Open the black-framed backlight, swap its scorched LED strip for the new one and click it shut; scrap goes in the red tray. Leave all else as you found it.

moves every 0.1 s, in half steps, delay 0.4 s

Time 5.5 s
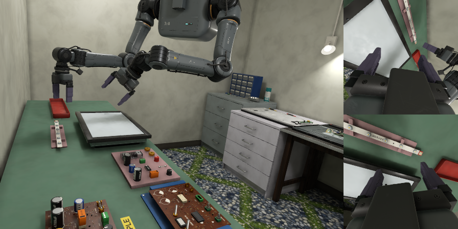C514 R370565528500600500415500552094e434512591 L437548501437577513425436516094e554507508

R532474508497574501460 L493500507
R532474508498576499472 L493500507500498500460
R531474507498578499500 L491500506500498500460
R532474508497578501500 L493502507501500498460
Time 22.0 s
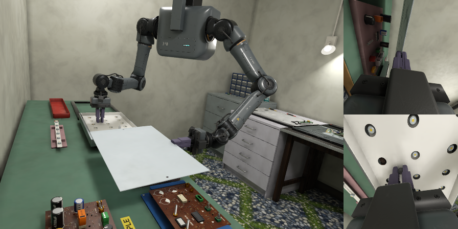C514 R413592540500600500588500548011e447544619 L509577450412500452500400500002e612523521

R456498590
R455500592
R453500594
R452500592
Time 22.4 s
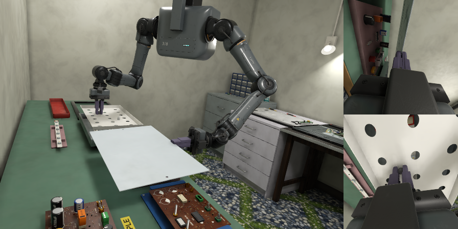C514 R409583547500600500588500548011e443543626 L509577450412500452500400500002e612523521

R452500592
R452500595
R452500595
R453500594
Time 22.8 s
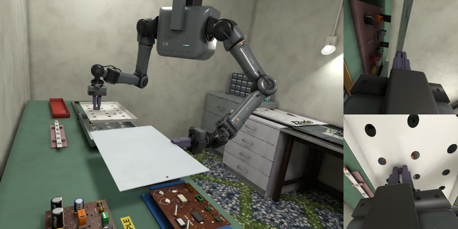C514 R399582568500600500588500548011e450542636 L509577450412500452500400500002e612523521

R452500592
R452500592e498502492
R452500592e489502491
R451500594e482504487
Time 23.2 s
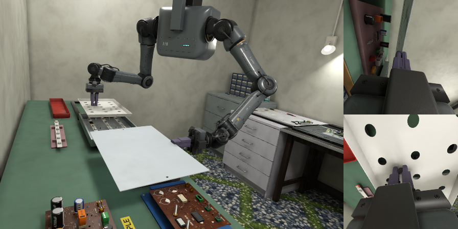C514 R388582589500600500588500548011e457541638 L509577450412500452500400500002e612523521

R451500594e476504485
R452500592e468502487
R452500592
R454506589
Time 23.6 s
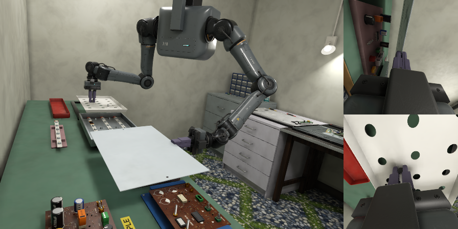C514 R378582610500600500588500548011e458542636 L509577450412500452500400500002e612522521

R457516584
R467542560
R482568529
R495572508
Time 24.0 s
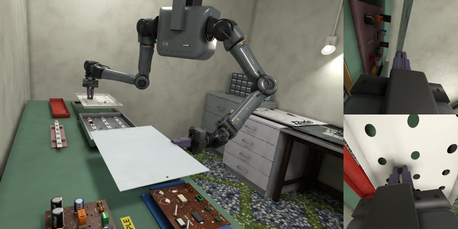C514 R367582631500600500588500548011e452543633 L509577450412500452500400500002e612522521

R498560499
R498544499
R499528497
R499514497
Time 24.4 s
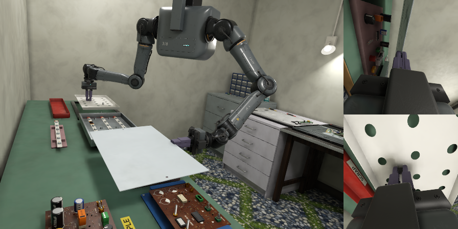C514 R360591645500600500588500548011e445543626 L509578451412500452500400500002e612523521

hold
hold
R500500500500500500519
hold
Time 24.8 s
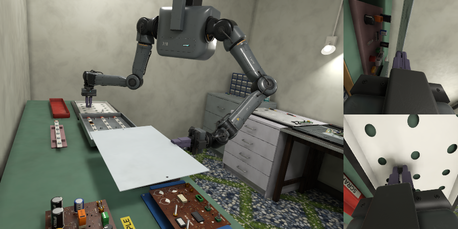C514 R360602645500600500588500548011e443543620 L509577450412500452500400500002e612522521

R501500498
hold
hold
hold
hold
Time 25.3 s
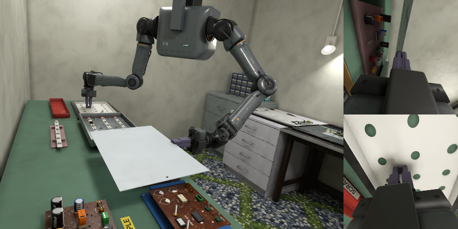C514 R360602645500600500588500548011e443543619 L509577450412500452500400500002e612523521

R500490500
R500476500
R502460489
R507448474
